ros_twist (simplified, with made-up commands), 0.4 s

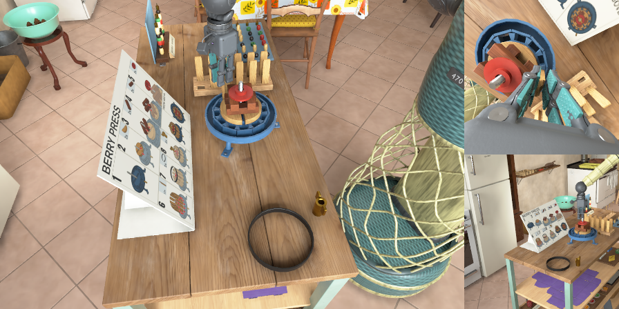R 702 -313 171, 1 1 -100, 31 -95 -1, 15. Base. Camera 908 414 726, -19 -61 -77, -95 32 -1

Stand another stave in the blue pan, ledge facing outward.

twist: {linear: {x: 0.005, y: -0.110, z: 0.062}, angular: {x: 0.00, y: 0.00, z: -0.39}}
gripper: {position: 0.015}
cmd_vel: {linear: {x: 0.000, y: 0.000}, angular: {z: 0.000}}
